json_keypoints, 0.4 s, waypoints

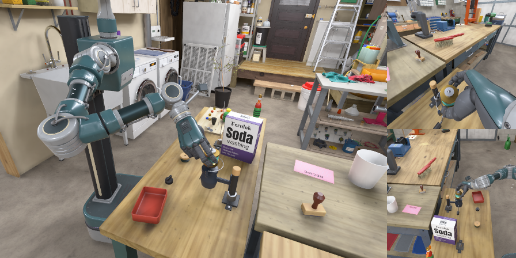R 534 -371 166, 57 12 -81, 20 -98 0, 56, tips 15 12 124, 24 83 125, 6 84 125, -10 40 66, -22 39 59. Camera 539 -923 558, -10 87 -49, 99 14 5
{"arm": {"points": [465.4, -385.6, 262.8, 526.8, -333.9, 165.8, 541.9, -408.4, 165.4], "thumb": [15.5, 12.2, 123.9], "index": [24.1, 82.7, 125.3], "middle": [6.2, 83.6, 125.4], "ring": [-10.1, 40.0, 65.7], "little": [-21.6, 39.0, 59.5]}}

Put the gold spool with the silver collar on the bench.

{"arm": {"points": [465.2, -385.8, 262.4, 527.7, -340.5, 165.2, 540.2, -402.4, 165.0], "thumb": [15.5, 17.6, 123.9], "index": [24.1, 74.6, 125.3], "middle": [6.2, 75.5, 125.5], "ring": [-10.2, 40.0, 65.3], "little": [-20.8, 39.1, 59.1]}}
